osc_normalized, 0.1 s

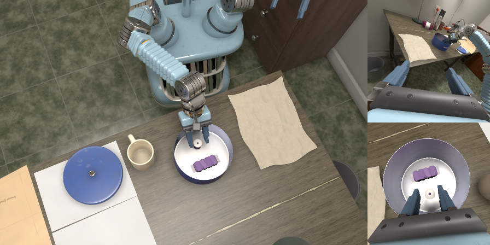R 692 -137 73, 54 3 -84, 7 -100 0, 45. L 330 264 185, 79 -50 -37, -44 -87 24, 94. Camera 1023 -296 1280, -32 10 -94, 22 97 3

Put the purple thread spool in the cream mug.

[0.002, -0.006, -0.030, -0.006, 0.027, 0.000, 0.05, 0.000, 0.000, 0.000, 0.000, 0.000, 0.000, -1.00]
